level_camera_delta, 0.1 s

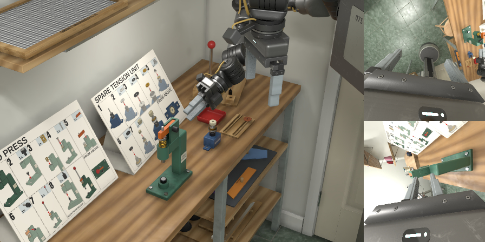R 25 961 1537, -69 46 -56, 25 88 41, 30. L 168 572 1024, 0 100 0, -29 0 96, 110. Camera 1189, 0 54 84, 100 0 0

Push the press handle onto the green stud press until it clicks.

R509513556505504499500 L500500500
